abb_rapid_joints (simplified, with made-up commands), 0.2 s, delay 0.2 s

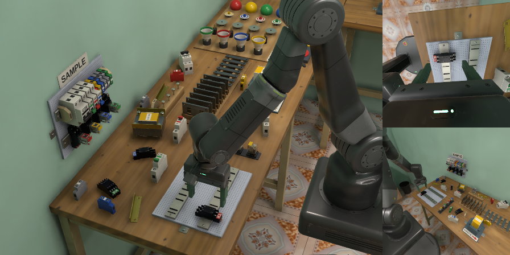R joints -39 33 106 0 41 130, 406 198 86, 0 0 -100, 100 -2 0, 79. Torso joints 465. Base. Camera 62 1037 1058, 32 -71 -63, -92 -39 -3
MoveAbsJ [-39.1,32.8,105.9,0.1,40.8,130.0], v10, fine, tool0;
g_MoveTo 78.8;
Set_torso [464.9];
Set_base [0.0,0.0,0.0];

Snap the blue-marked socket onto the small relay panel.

MoveAbsJ [-28.8,31.1,95.3,0.2,53.6,111.1], v300, fine, tool0;
g_MoveTo 87.0;
Set_base [0.2,0.0,0.0];
